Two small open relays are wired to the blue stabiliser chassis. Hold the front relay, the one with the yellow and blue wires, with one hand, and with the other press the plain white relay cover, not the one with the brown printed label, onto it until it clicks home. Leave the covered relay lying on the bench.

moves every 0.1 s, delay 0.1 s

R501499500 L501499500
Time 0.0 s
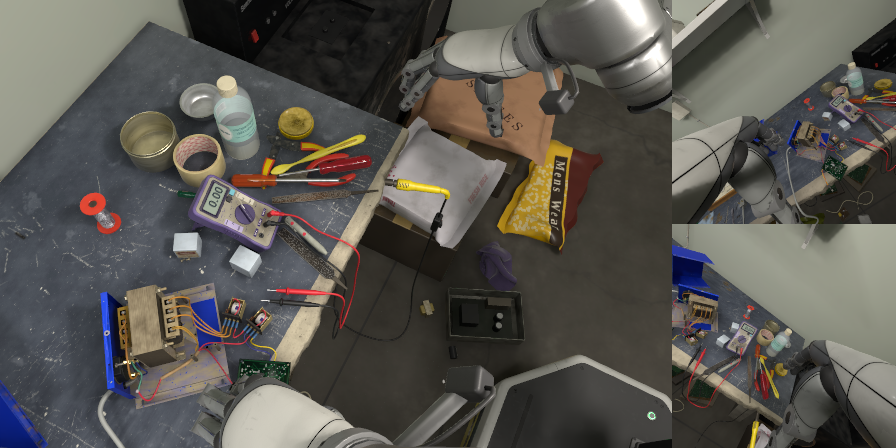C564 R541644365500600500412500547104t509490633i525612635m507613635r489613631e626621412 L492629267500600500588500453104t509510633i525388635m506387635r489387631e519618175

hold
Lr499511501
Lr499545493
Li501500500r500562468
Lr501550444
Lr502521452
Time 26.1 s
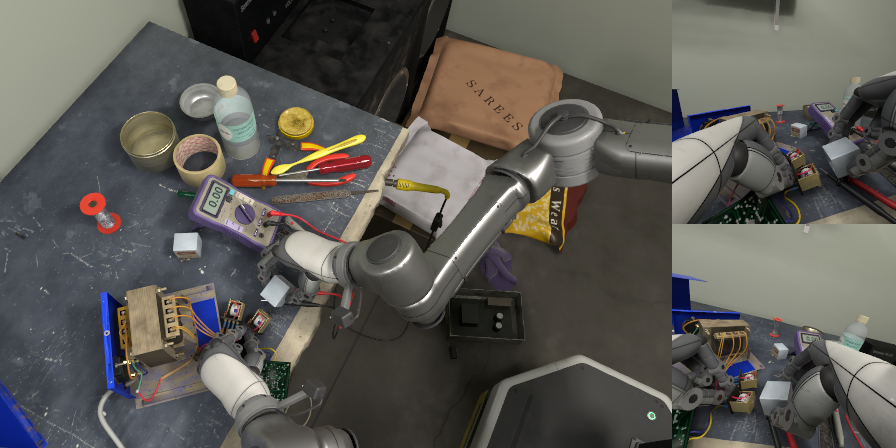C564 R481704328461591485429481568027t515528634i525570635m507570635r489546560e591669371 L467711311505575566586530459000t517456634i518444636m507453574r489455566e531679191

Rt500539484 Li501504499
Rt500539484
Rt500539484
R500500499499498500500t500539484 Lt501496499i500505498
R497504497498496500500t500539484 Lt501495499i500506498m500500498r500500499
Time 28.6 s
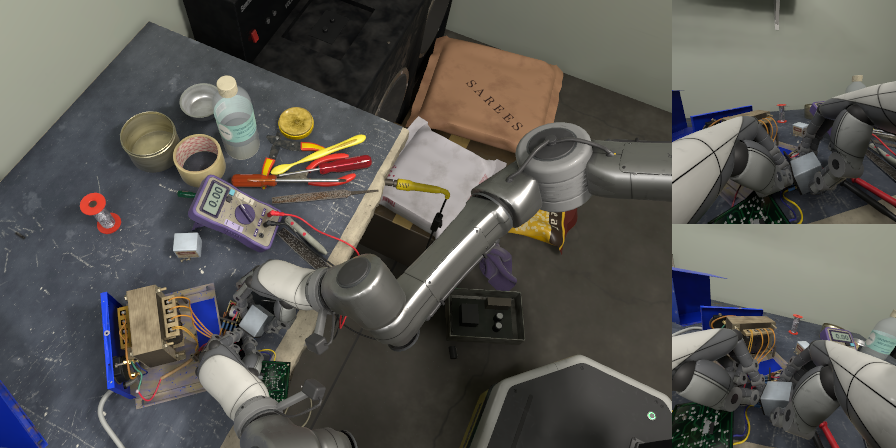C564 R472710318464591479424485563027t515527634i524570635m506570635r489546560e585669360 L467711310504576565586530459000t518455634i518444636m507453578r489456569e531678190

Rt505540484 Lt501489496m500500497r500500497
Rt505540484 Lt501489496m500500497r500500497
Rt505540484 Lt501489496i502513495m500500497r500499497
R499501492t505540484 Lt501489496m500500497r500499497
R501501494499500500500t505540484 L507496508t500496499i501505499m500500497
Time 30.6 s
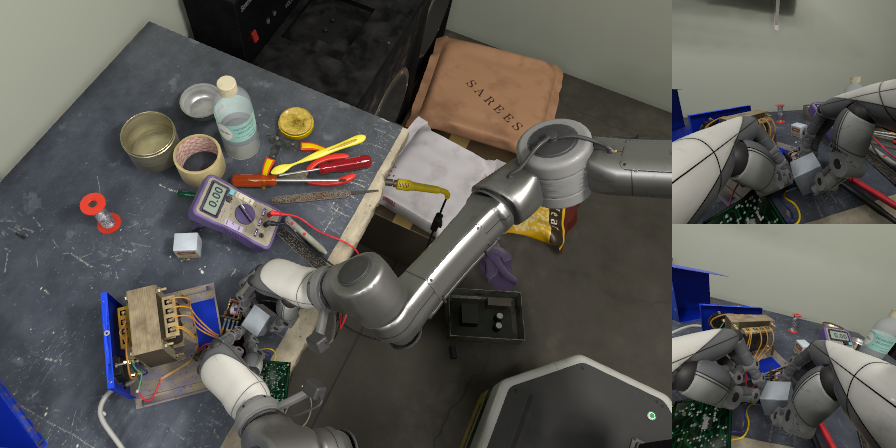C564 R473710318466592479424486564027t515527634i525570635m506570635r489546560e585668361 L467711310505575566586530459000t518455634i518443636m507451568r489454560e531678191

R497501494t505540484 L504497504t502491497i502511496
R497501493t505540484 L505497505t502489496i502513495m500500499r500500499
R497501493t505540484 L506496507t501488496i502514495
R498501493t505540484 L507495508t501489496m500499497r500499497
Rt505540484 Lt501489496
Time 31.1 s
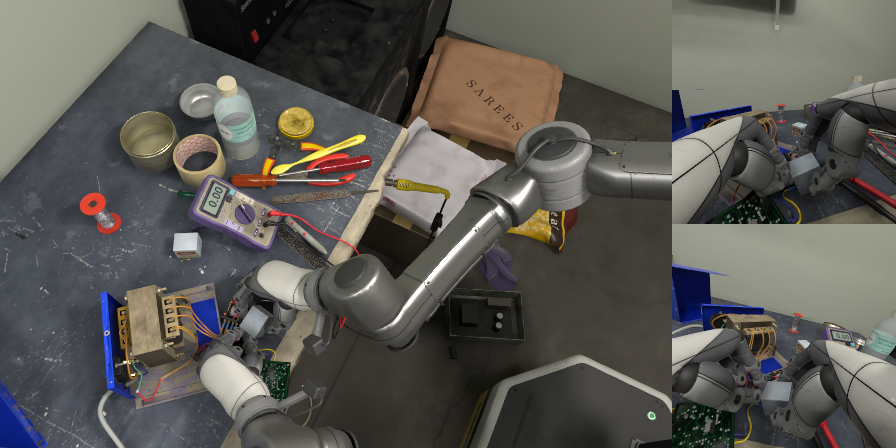C564 R472710317466592479424486564027t515527634i524570635m506570635r489546560e584668360 L467711310504576565586530459000t518454634i518443636m507452570r489455562e531678191

R498501493499499501500t505540484 Lt501489496
Rt505540484 Lt501489496m500500499
Rt505540484 Lt501489496
Rt505540484 Lt501489496
R499500494t505540484 L506497507t501489496
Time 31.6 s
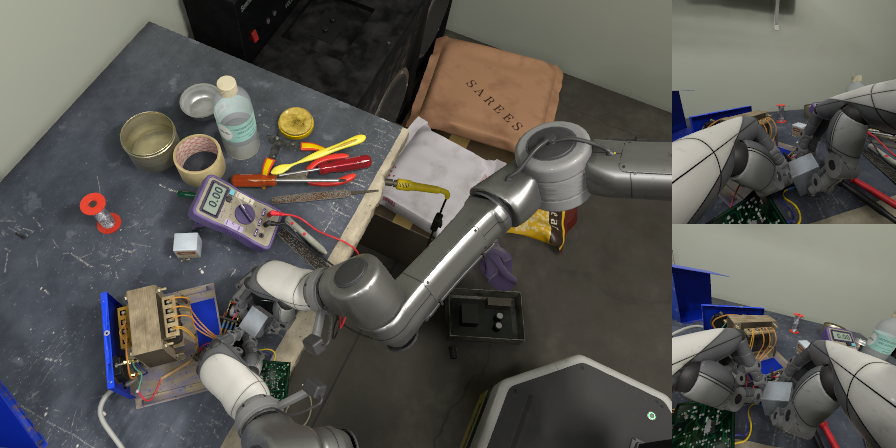C564 R472710317466592479424486563027t515527634i524570635m506570635r489546560e584668360 L467711310504576565586530459000t518454634i518444636m507451568r489454561e531678191

R500500495t505540484 L504499503t501489496
R500499497t505540484 L501498499t501489496
R501498499t505540484 L498493495t501489496
R502498501499500501500t505540484 L497485490t501489496
R503497504497501502500t505540484 L497475482t501490497i502511496
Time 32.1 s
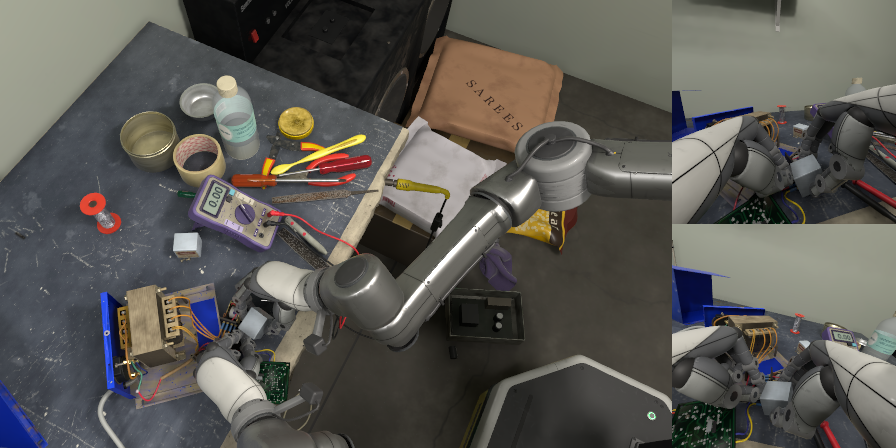C564 R472710317466591478424486563027t515527634i525570635m506570635r489546560e585668360 L466710309505575566586531459000t518456634i518445636m507451568r489454561e530677189

R505497505494501505500t505540484 L498470477t501489497
R505500505490501508500t505540484e514514510 L500471478t501488496i502512496
R505503504486502510500t505540484e518520509 L501479485t501488496
R505505504485502511500t505540484e521524505 L500489493t501489496
R504505503487502510500t505540484e519523501 Lt501489496i502512496
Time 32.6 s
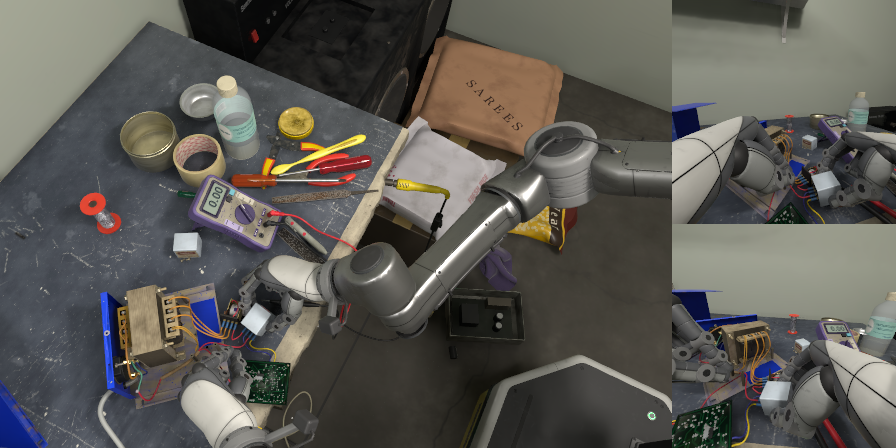C564 R473710318455582465427488567027t515527634i525570635m506570635r489546560e591674364 L465698299505575566586531459000t518455634i518444636m507451568r489454561e528667179

R503505502491501507500t505540484 L501499500t501492497i502509497r500499499
R503504501495501504500t505540484 Lt501497499i501504499m500500501r500500501
R502501500498500502500t505540484 Lt500498499i500503499m500501504r500502503
Rt505540484m499482492 Li500502499m500501506r500502505
R501499501t505540484 Lt501496498i501503499m500501505r500501504
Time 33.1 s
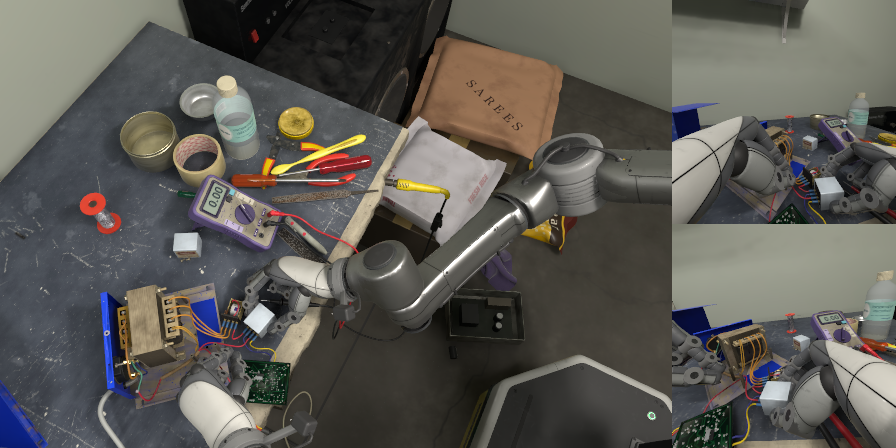C564 R474712318447573457429489569027t515527634i525570635m506570635r489546560e597681365 L465697299505575566586530459000t517457635i518445636m507452570r489455563e528666179

Rt505540484 Lt500498499i501500500m500501503r500501503
Rt505540484 Lm500500503r500501503
Rt505540484 Lt501496499m500500503r500501503
Rt505540484 Li500500499r500500502
Rt505540484
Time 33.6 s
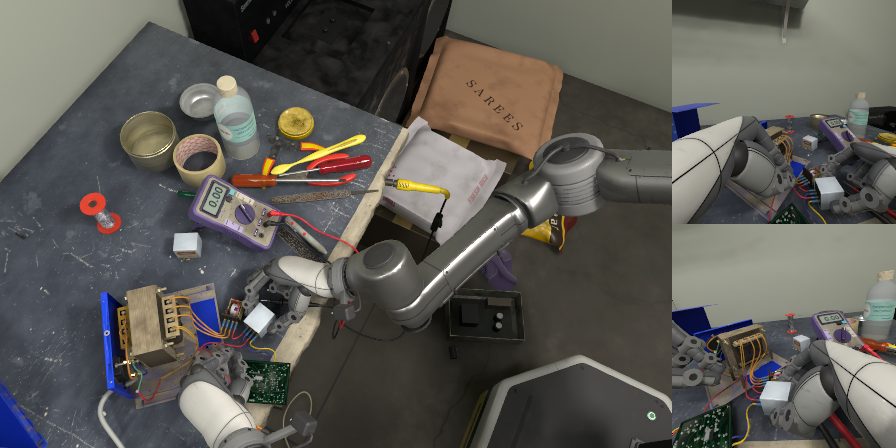C564 R474712318447573457429489569027t515527634i525570635m506570635r489546560e597681365 L465697299505575566586530459000t517458634i519446635m507453577r489456569e528666179

Rt505540484 Lt501497499
Rt505540484
Rt505540484
Rt505540484
Rt505540484
Rt505540484
Rt505540484
Rt505540484 Li500499500r500500499
Rt505540484 Lm500500499
Rt505540484
Rt505540484
Rt505540484
Rt505540484
Rt505540484
Rt505540484 Lt501497498
Rt505540484i498480493
Rt505540484 Lt501496499
Rt504535487i498483494m500484493 Lt501496499i500499500m500500499r500500499
Rt501515496i499493498m500493497 Lm500500498r500499498
Rt500499500i499500500m499500500
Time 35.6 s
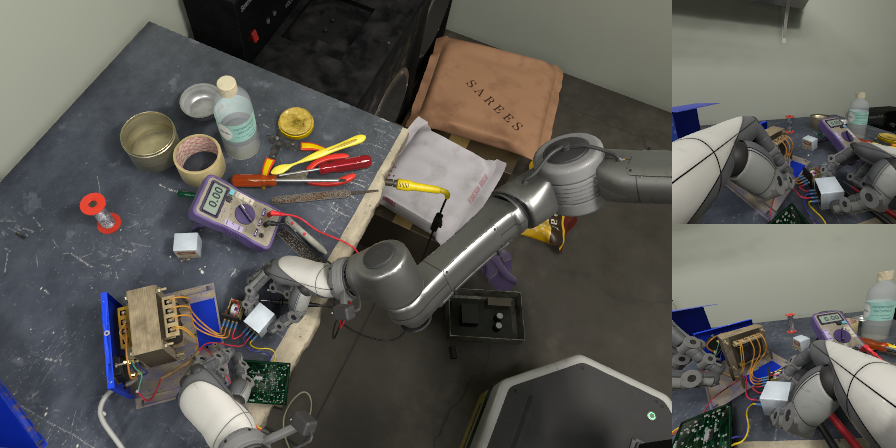C564 R474712319447573457429489569027t515527634i525570635m506570635r489546560e597681365 L465697299505575566586530459000t517459634i519447635m507453576r489456567e528666179

Ri500501500m500501500
Ri500501500m500501500 Lm500500499
Rt500501500i500501500m500501500
Rt500499500i500502500m500502500
Rt499496500i500506500m500506500r500499502
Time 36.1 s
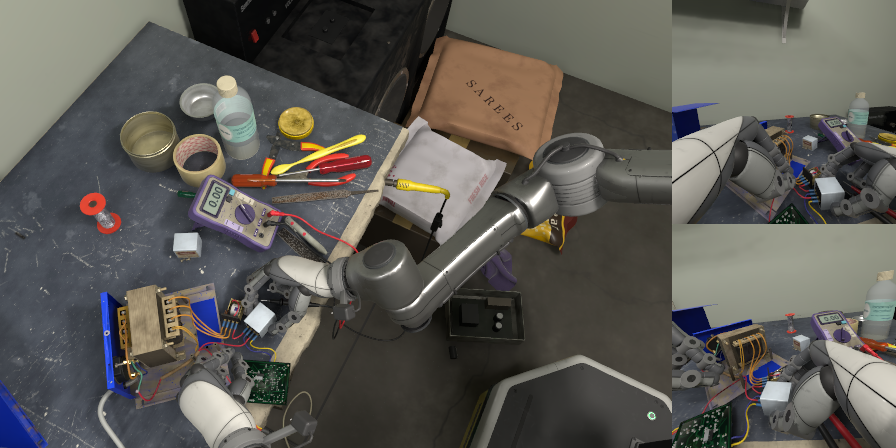C564 R474712319447573457429489569032t514524634i524572635m506572635r489546560e597681365 L465697299505575566586530459000t517459634i519447635m507453574r489455566e528666179

Rt499494499i501508500m501508500r500499506
Rt499497500r500498508
Rr500498507
Rt500501500r500499505
Rt500501500
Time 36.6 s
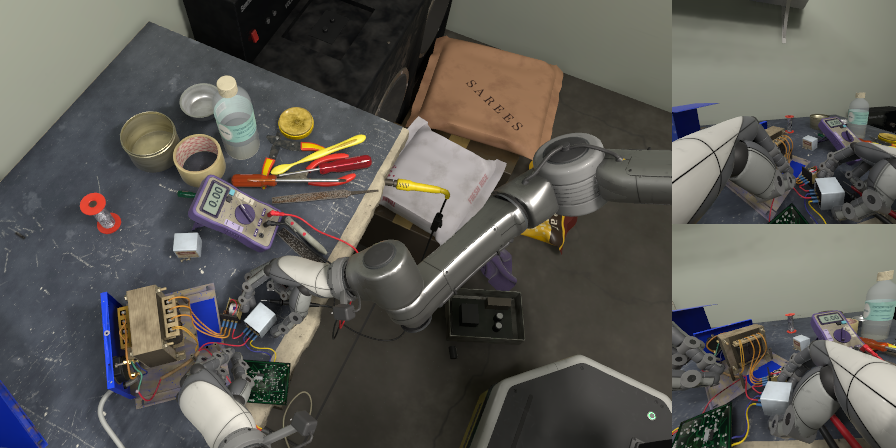C564 R474712319447573457429489569045t513520634i525580635m507580635r489544568e597681365 L465697299505575566586530459000t517459634i519447635m507453574r489455566e528666179

Lt501497498i500498500
Li500498500
Li500498500
Li500498500
R502498500t500499500i500502500m500502500 L501498500
R503491502t499496500i500505500m500505500 L502495498t500501500i500493501m500500501
R506480504t499493500i500508500m500508500 L504492496t498512501i498478504m500500504r500501503
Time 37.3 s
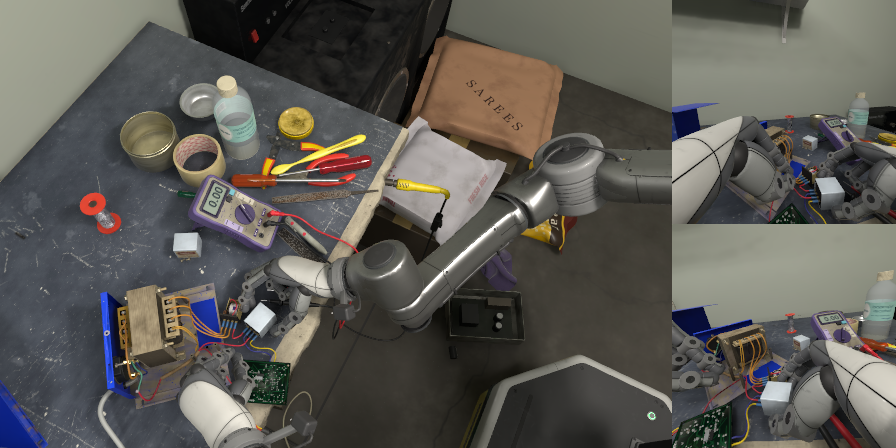C564 R474712318447573457429489569045t514520634i525581635m507581635r489544571e597681365 L465697299505575566586530459000t517460633i519447635m507453574r489455566e528665179

R509468507t499494500m500506500e500488515 L506490495t497520501i498473502m500500506r500501505
R512461509e500483520 L506489495t497518500i498478499r500501505
R514455512e501480523 L505489495t499509499i499489497
R516453512500500500500e501479523 L505490495t500502500i499496499
R515457511e501480521 L505490495
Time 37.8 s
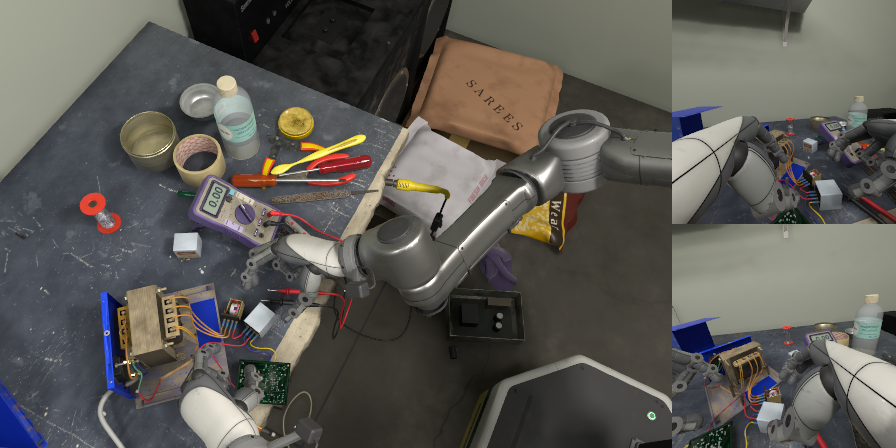C564 R478696322447573457429489569059t513514634i525589635m507589635r489544571e598675373 L466693296505575566586530459027t514479633i517420636m507453580r489457571e529663175

R512465509e501483516 L505491495i499501500
R507478505e500489509 L504493497t500499500
Li500501499
Lt500499500i500501499
R501499501 Lt500499500i500501500
